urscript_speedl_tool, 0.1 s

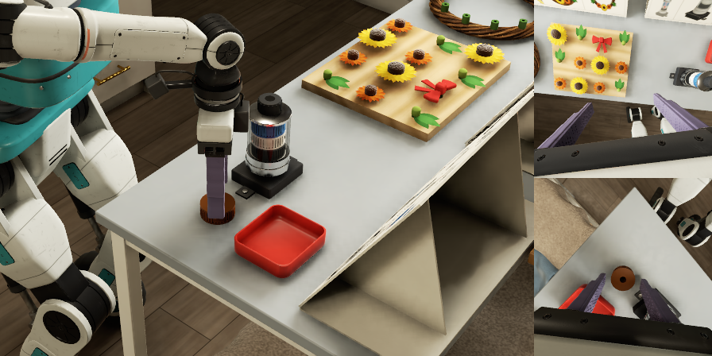R -51 847 1050, 0 100 0, 2 0 100, 74. L 148 630 1394, 0 100 0, -40 0 -92, 128. Camera 889, 2 61 79, 100 -3 0

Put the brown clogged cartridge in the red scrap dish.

speedl(in_tool([0.002, -0.006, 0.051, 0.00, 0.00, 0.00]), a=5) # right
rq_move(108) # right
speedl(in_tool([0.000, 0.000, 0.000, 0.00, 0.00, 0.00]), a=5) # left
rq_move(0) # left
